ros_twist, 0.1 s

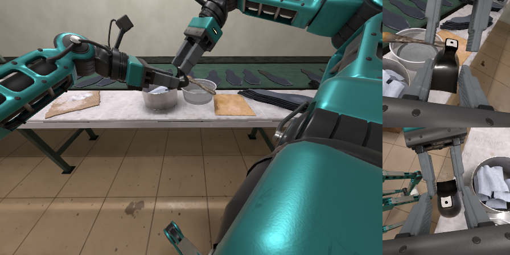R 401 -326 167, 20 64 -74, 95 -31 0, 47. L 412 -294 132, -27 -88 -39, -95 30 0, 41. Camera 99 -60 276, 53 -54 -65, -71 -70 0

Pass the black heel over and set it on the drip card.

right_twist: {linear: {x: 0.000, y: 0.000, z: 0.000}, angular: {x: 0.00, y: 0.00, z: 0.00}}
right_gripper: {position: 0.007}
left_twist: {linear: {x: 0.000, y: 0.000, z: 0.000}, angular: {x: 0.00, y: 0.00, z: 0.00}}
left_gripper: {position: 0.031}
